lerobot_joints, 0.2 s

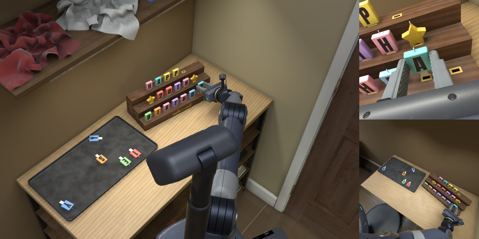R joints 36 83 37 91 44 67, 777 -330 94, 92 20 -34, 21 -98 0, 31. Torso joints 536. Base. Camera -463 421 1461, 59 -31 -74, -42 -91 4
{"j1.pos": 36.1, "j2.pos": 82.8, "j3.pos": 37.4, "j4.pos": 91.5, "j5.pos": 44.4, "j6.pos": 66.9, "grip.pos": 28, "t1.pos": 535.9, "forward.pos": 0.0, "left.pos": 0.0, "turn_left.pos": 0.0}

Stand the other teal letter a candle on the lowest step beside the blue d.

{"j1.pos": 36.1, "j2.pos": 83.8, "j3.pos": 36.1, "j4.pos": 90.9, "j5.pos": 44.8, "j6.pos": 67.4, "grip.pos": 25, "t1.pos": 535.9, "forward.pos": 0.0, "left.pos": 0.0, "turn_left.pos": 0.0}
